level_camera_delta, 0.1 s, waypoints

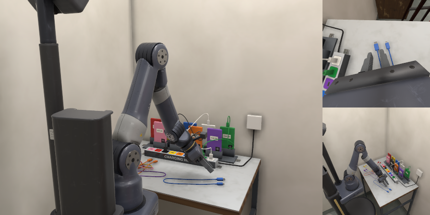R 200 534 1168, 67 74 -2, -3 0 -100, 23. Base. Camera 590, 0 22 97, 100 1 0

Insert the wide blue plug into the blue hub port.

R516518499500500500499 B500501500
